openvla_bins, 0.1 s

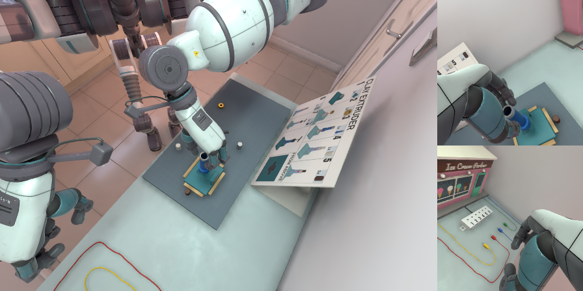R -272 162 383, -6 47 88, -38 81 -46, 18, tips 24 32 133, 26 85 135, 8 54 93. L -43 28 569, -9 48 87, -84 -51 19, 31, tips 22 -32 153, 34 -83 154, 9 -84 155. Camera 689, 6 -47 -88

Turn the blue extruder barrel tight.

128 128 128 128 128 128 38 128 128 128 128 128 128 128 128 128 128 127 128 131 108 90 67 128 128 128 128 128 128 128 128 128
